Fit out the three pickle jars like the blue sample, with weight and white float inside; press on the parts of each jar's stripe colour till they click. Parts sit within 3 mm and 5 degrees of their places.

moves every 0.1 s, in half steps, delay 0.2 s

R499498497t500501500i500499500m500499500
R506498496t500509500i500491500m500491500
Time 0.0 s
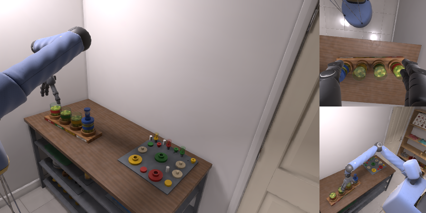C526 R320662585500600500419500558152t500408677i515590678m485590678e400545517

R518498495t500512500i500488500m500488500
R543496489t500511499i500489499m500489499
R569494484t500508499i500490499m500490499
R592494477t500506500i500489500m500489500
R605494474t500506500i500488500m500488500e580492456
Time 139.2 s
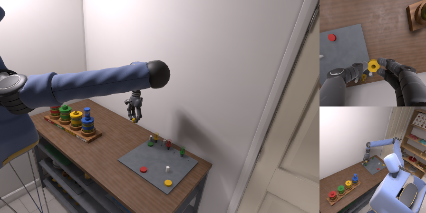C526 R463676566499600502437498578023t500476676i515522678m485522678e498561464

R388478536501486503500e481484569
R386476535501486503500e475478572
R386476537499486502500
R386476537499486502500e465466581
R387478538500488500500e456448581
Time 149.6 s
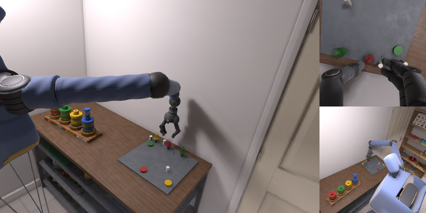C526 R538706561497600501411497546046t500465676i515534678m485533678e500580465

R496504500
hold
hold
hold
R498506499
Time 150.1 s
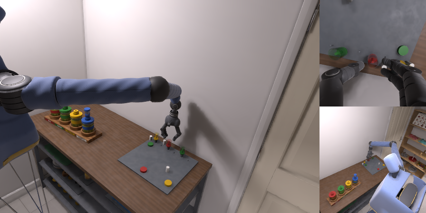C526 R538708561498600501411497546046t500465676i515534678m485533678e501581465

R498516499
R498530499
R498536499500502500500
R496532498
R496520498
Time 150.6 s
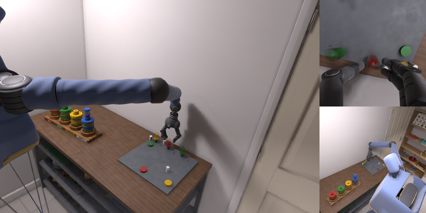C526 R538715562497600501412497547046t500465676i515534678m485533678e501584467

R498508499
Rt500504500i500496500m500496500
R496500498t500512500i500488500m500488500
R496500498i500488500
R496502498t500504499i500497499m500497499
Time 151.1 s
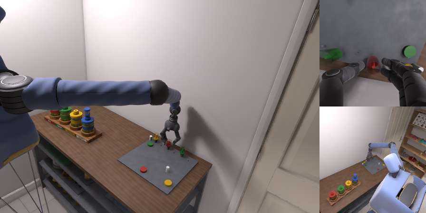C526 R538718562498600501412497547032t500473677i515527678m485526678e501586468

Rt500512496i500491497m500491497
R496502498t500524490i500482493m500483494
Rt500529487i500477492m500478492
hold
Ri500476492m500477492
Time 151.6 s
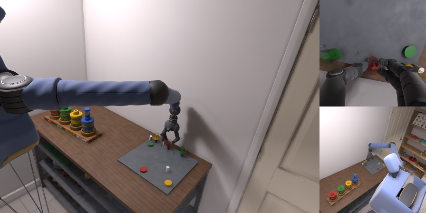C526 R538718562498600501412497547026t500476675i515525677m485524677e501587468

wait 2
R498486499
R498472499
R496456500e499482502
R489442499e499474497
R470428508e499470493
